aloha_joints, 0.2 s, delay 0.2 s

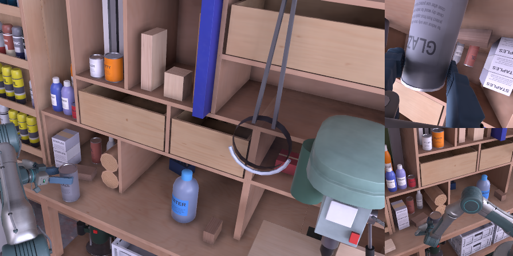R joints -100 49 104 85 -71 -28, 152 630 135, 89 39 -25, -40 92 0, 84. Torso joints 247. Camera 184 -864 1204, 32 81 -49, 94 -33 8
[-1.753, 0.847, 1.810, 1.487, -1.237, -0.494, 0.93, 0.247]

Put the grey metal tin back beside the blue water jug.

[-1.688, 0.746, 1.916, 1.427, -1.206, -0.486, 0.82, 0.248]
